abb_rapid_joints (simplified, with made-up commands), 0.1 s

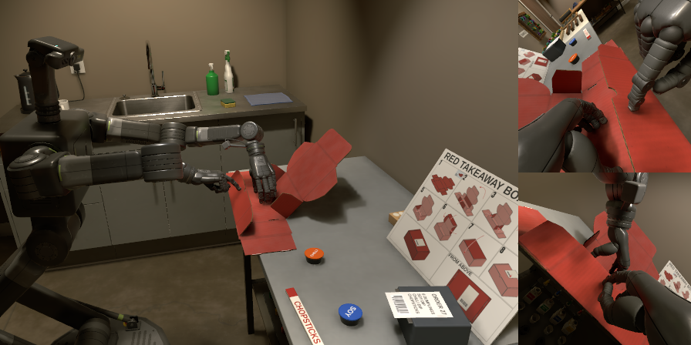R joints 102 12 -114 111 27 -84 104, 513 18 885, 41 -8 -91, 90 16 40, 0, tips 33 78 94, 29 105 123, 5 40 64, -10 38 59, -22 37 54. L joints 78 10 -54 42 85 -77 -59, 636 52 867, 1 -1 -100, -16 99 -1, 67, tips 14 -6 124, 21 -87 125, 3 -88 125, -12 -89 122, -28 -91 109. Torso joints 239. Base. Camera 475 -1257 1530, 11 91 -40, 99 -14 -3
T_ROB_R: MoveAbsJ [101.8,12.1,-114.3,111.1,26.8,-83.7,104.2], v10, fine, tool0;
T_ROB_R: g_MoveTo 0.0;
T_ROB_R: Set_thumb [32.8,78.1,94.4];
T_ROB_R: Set_index [28.6,105.5,123.1];
T_ROB_R: Set_middle [5.2,39.9,64.0];
T_ROB_R: Set_ring [-9.7,37.9,58.7];
T_ROB_R: Set_little [-21.8,37.0,54.3];
T_ROB_L: MoveAbsJ [78.2,10.3,-53.8,41.9,85.4,-77.0,-58.5], v10, fine, tool0;
T_ROB_L: g_MoveTo 66.6;
T_ROB_L: Set_thumb [14.4,-5.8,124.0];
T_ROB_L: Set_index [20.7,-87.0,125.2];
T_ROB_L: Set_middle [3.4,-87.8,124.9];
T_ROB_L: Set_ring [-12.2,-88.7,121.6];
T_ROB_L: Set_little [-27.6,-90.8,108.7];
Set_torso [239.0];
Set_base [0.0,0.0,0.0];

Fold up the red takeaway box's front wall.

T_ROB_R: MoveAbsJ [101.9,12.2,-114.1,109.0,28.8,-81.4,103.1], v100, fine, tool0;
T_ROB_R: Set_thumb [32.2,78.3,94.5];
T_ROB_R: Set_index [28.6,113.0,119.5];
T_ROB_R: Set_middle [5.3,39.1,64.5];
T_ROB_R: Set_ring [-10.4,37.4,58.3];
T_ROB_R: Set_little [-21.6,37.1,54.2];
T_ROB_L: MoveAbsJ [77.5,10.2,-54.0,41.2,85.4,-76.8,-59.2], v100, fine, tool0;
T_ROB_L: g_MoveTo 65.8;
T_ROB_L: Set_thumb [15.1,-6.8,124.5];
T_ROB_L: Set_index [20.6,-86.2,125.3];
T_ROB_L: Set_middle [3.8,-87.5,125.7];
T_ROB_L: Set_ring [-12.2,-89.0,121.6];
T_ROB_L: Set_little [-27.5,-90.8,108.8];
Set_base [0.2,-0.1,0.0];
